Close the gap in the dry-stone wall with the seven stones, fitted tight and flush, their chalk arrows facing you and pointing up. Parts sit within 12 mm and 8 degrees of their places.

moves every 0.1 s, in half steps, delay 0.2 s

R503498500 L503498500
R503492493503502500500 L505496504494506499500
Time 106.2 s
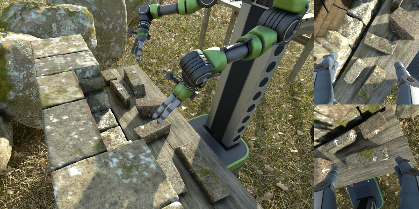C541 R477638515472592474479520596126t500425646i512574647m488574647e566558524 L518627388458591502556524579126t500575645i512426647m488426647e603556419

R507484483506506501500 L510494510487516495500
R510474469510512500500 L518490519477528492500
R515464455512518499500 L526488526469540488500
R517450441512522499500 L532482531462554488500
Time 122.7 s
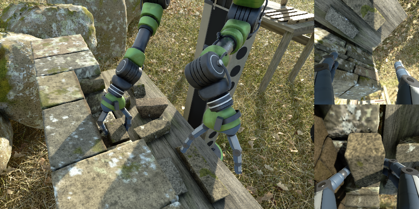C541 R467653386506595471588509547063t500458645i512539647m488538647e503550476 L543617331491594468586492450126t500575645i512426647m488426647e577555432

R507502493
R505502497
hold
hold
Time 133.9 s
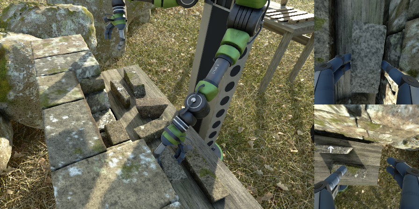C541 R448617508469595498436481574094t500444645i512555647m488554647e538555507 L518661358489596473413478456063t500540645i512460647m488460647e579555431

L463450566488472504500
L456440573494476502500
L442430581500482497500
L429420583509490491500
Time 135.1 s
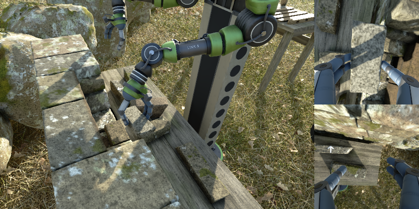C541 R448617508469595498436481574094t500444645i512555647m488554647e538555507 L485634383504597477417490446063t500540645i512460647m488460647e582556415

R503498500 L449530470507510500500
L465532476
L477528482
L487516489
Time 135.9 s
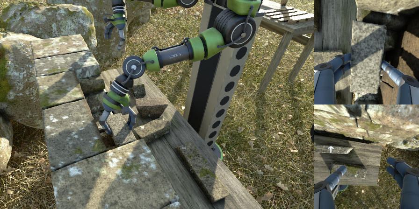C541 R448617507469595498436481574094t500444645i512555647m488554647e539555507 L472641377504598483412495452063t500540645i512460647m488460647e565558413

hold
hold
hold
L501492502
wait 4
L501498502
L500504500
L500508500
L499510498
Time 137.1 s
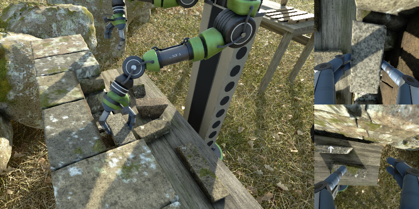C541 R448617507469595498436481574094t500444645i512555647m488554647e538555507 L472641377504598483412495452063t500540645i512460647m488460647e565558413

L499510498
L501506494
L504504492
L507500490
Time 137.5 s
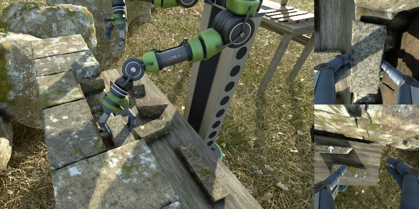C541 R448617507469595498436481574094t500444645i512555647m488554647e538555507 L472644377504598483412495452063t500540645i512460647m488460647e564558413

L507500490
L507500493
L505502497
hold
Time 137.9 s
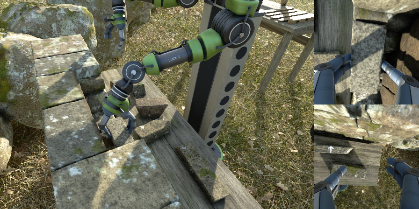C541 R448617507469595498436481574094t500444645i512555647m488554647e539555507 L472645375504598483412495452063t500540645i512460647m488460647e563558413

hold
hold
L506496501t500476495i500521496m500521496
L504498502t500491499i500508499m500508499
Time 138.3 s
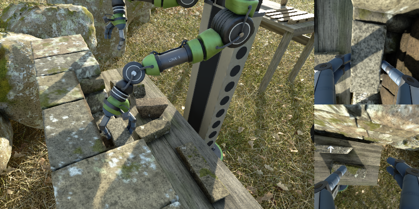C541 R448617508469595498436481574094t500444645i512555647m488554647e539555507 L472645375504598483412495452063t500540645i512460647m488460647e563558413

Lt500501500i500499500m500499500
L504496502t500502500i500498500m500498500
Lt500502500i500497500m500497500
Lt500503500i500496500m500496500
Lt500511500i500490500m500490500
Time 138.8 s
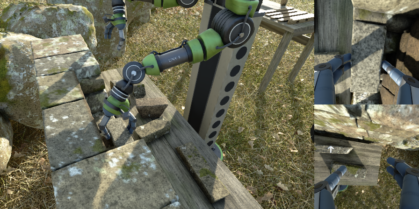C541 R448617507469595498436481574094t500444645i512555647m488554647e538555507 L472645375504598483412495452068t500543645i512458647m488458647e563558413

L503500500t500515500i500488500m500489500
Lt500510500i500491500
Lt500503500
hold
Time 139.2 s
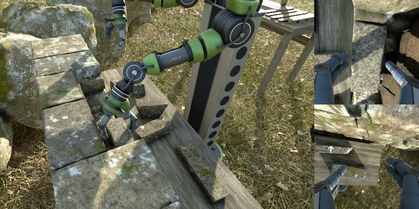C541 R448617507469595498436481574094t500444645i512555647m488554647e538555507 L473645375504598483412495452086t500553645i512450647m488450647e563558413

L503488500t500500501i500498500m500498500
L504468502500498503500t500501500
L507444507500496510500
L510424515502492520500
L521416529506484533500
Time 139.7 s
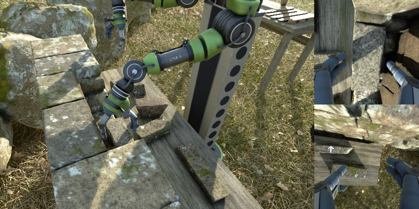C541 R448617507469595498436481574094t500444645i512555647m488554647e538555507 L473643375503598483412494452095t500557646i512445647m488445647e564558413

L534420547513472542500
L547434570518464546500
L556456585524456544500
L561478599528452536500
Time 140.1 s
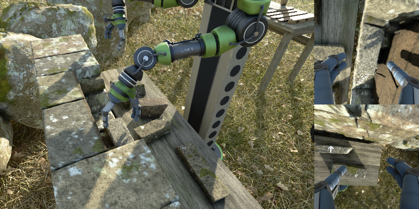C541 R448617508469595498436481574094t500444645i512555647m488554647e538555507 L475631380489598486419482444095t500557645i512444647m488445647e575557416

L565496608531450527500
L566508613530446518500
L568518616531444512500
L569524618530442508500
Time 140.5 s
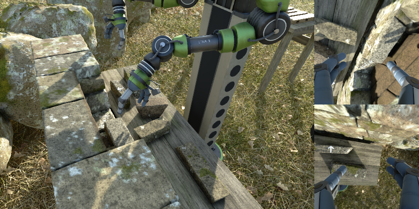C541 R448616508469595498436481574094t500444645i512555647m488554647e538555507 L484628395473596495439479424095t500557645i512444647m488445647e591554416

L571530616528442505500
L569532618526442501500
L571534616522444499500
L567532614518446497500
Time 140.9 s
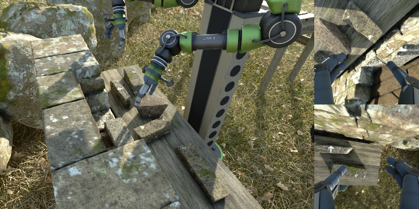C541 R448616508469595498436481574094t500444645i512555647m488554647e538555507 L493630411469595500462488408095t500557645i512444647m488445647e596553406

L562530608512448496500
L557526597507452495500
L552522586501458494500
L545518573497464495500
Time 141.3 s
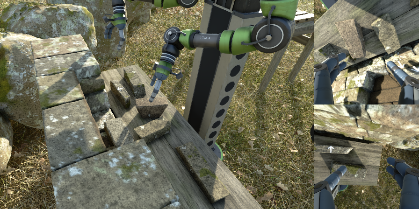C541 R448616507469595498436481574094t500444645i512555647m488554647e538555507 L504636429469595500493497400095t500557645i512444647m488445647e588554398

L537514562495470496500
L528510546495478496500
L518506529
L510504515499494498500
